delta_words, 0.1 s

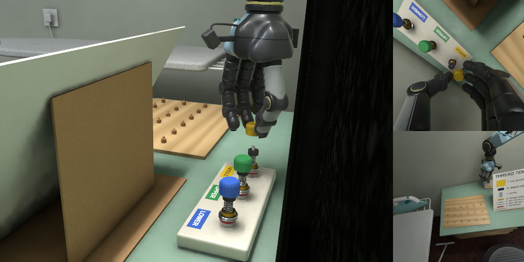R 105 200 620, 0 100 0, -35 0 94, 24, tips 0 -24 176, 30 18 178, 0 23 178, -30 20 177. Camera 1077, 1 34 94, 100 -2 0

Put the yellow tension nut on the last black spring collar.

R left 2 down 5 near 20 ccw 1 close 15t500503499i500500500m500497500r500500500
